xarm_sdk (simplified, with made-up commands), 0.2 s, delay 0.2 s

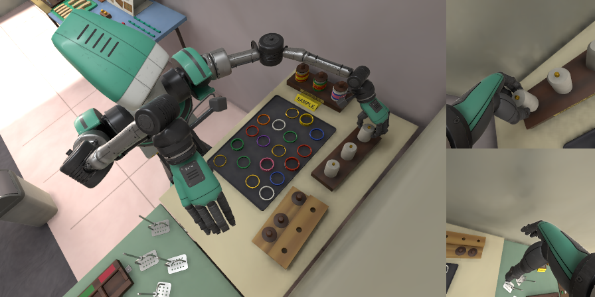R 585 -18 472, 0 0 -100, 99 -17 0, 96, tips 15 -12 123, 21 106 124, 4 106 125, -13 107 122, -28 104 102. L 580 595 94, 0 0 -100, -100 -6 0, 39, tips 16 -21 124, 21 -75 125, 4 -74 125, -12 -68 122, -28 -88 110. Base. Camera 799 -31 985, -51 16 -85, 58 79 -20
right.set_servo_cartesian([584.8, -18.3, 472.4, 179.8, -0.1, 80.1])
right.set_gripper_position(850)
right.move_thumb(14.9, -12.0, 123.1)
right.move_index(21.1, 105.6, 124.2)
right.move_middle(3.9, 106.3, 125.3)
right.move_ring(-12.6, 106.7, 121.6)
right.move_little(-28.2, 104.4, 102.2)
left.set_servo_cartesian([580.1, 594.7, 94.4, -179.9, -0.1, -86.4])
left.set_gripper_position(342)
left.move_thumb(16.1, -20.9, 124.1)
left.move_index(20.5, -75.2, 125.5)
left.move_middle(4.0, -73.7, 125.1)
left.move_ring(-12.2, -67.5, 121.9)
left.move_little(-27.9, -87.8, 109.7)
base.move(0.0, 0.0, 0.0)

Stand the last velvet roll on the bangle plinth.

right.set_servo_cartesian([586.0, -17.5, 471.6, 179.9, 0.0, 80.1])
left.set_servo_cartesian([579.3, 595.0, 73.7, -180.3, 0.0, -86.5])
left.set_gripper_position(213)
left.move_thumb(18.5, -50.1, 115.1)
left.move_index(19.8, -55.3, 120.7)
left.move_middle(4.7, -62.8, 122.1)
left.move_ring(-12.2, -67.5, 122.0)
left.move_little(-28.0, -88.9, 109.7)
base.move(0.0, -0.1, 0.0)
